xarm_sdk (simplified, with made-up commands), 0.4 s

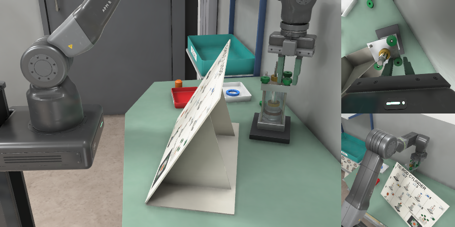R 702 -29 176, 0 0 -100, 88 -47 0, 28. Base. Camera 373 -956 531, 1 90 -44, 100 -2 -2
arm.set_servo_cartesian([702.4, -29.1, 176.0, 179.9, 0.1, 62.1])
arm.set_gripper_position(217)
base.move(0.0, 0.0, 0.0)

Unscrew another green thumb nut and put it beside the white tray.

arm.set_servo_cartesian([702.7, -29.2, 176.0, 180.0, 0.2, 63.0])
arm.set_gripper_position(1)
base.move(0.1, 0.1, 0.0)
